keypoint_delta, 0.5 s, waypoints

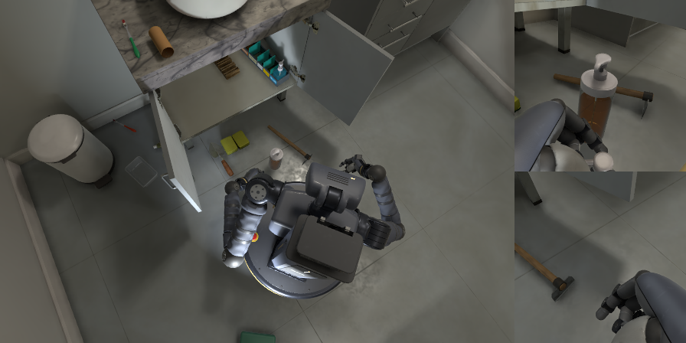R 427 1348 489, -62 78 -7, 35 35 87, 22, tips 14 22 124, 15 73 125, 6 44 74, -10 40 66, -21 39 59. L 61 1457 466, 70 71 -9, -13 0 -99, 8, tips 16 -30 124, 15 -61 125, 7 -45 63, -10 -43 56, -22 -41 51. Base. Camera 1621, 1 94 33, 100 -1 0

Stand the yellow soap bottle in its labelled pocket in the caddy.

R500500500501502504498498496t500500500i500500500m500499500r500500500l500500500 L500500500501499508499499492t501487497i502512496m500500501r500500500l501500500 B500500481
